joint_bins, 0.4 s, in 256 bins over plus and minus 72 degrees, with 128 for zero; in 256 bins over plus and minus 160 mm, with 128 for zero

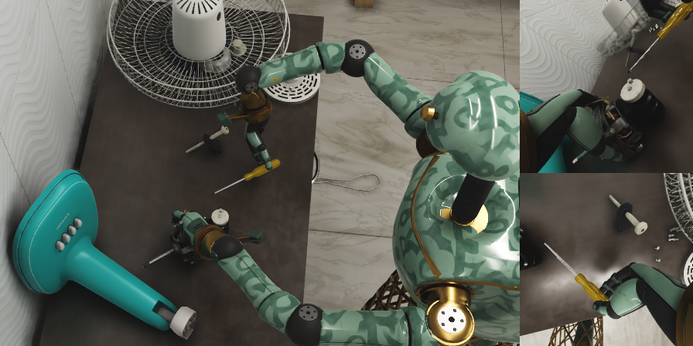R joints 102 47 67 70 122 87 -103, 400 -204 73, -46 71 -54, 24 -48 -84, 12, tips 12 26 104, 17 51 106, 4 51 105. L joints 92 10 73 62 92 29 -172, 531 -36 49, 13 -11 -99, -68 72 -17, 71, tips 3 1 103, 19 -84 106, 4 -81 105. Torso joints 568. Camera 373 714 1615, 2 -50 -86, -100 -9 3

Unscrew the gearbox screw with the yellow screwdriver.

116 118 133 103 135 132 98 0 128 128 128 128 128 128 128 128 128 128 128 128 128 128 128 128 177 128 128 128 128 128 128 128 128 128 128
